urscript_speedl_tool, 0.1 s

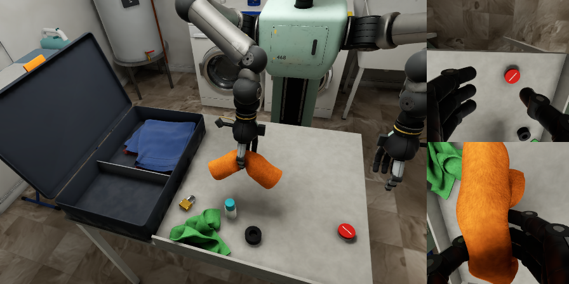R 31 642 565, -7 98 -19, 31 20 93, 27, tips 0 -28 144, 23 17 147, 0 17 146, -23 17 146. L 424 645 464, -6 98 -19, -32 -19 -93, 52, tips 0 36 145, 23 -34 146, 0 -34 146, -23 -34 146. Base. Camera 853, -7 70 71, 99 10 0

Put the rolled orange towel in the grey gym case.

speedl(in_tool([0.000, 0.000, 0.000, 0.00, 0.00, 0.00]), a=5) # right
rq_move(203) # right
set_thumb([0.000, 0.000, 0.000]) # right
set_index([0.000, 0.000, 0.000]) # right
set_middle([0.000, 0.000, 0.000]) # right
set_ring([0.000, 0.000, 0.000]) # right
speedl(in_tool([0.000, 0.000, 0.000, 0.00, 0.00, 0.00]), a=5) # left
rq_move(149) # left
set_thumb([0.000, 0.000, 0.000]) # left
set_index([0.000, 0.000, 0.000]) # left
set_middle([0.000, 0.000, 0.000]) # left
set_ring([0.000, 0.000, 0.000]) # left
set_base([0.000, 0.000, 0.00])
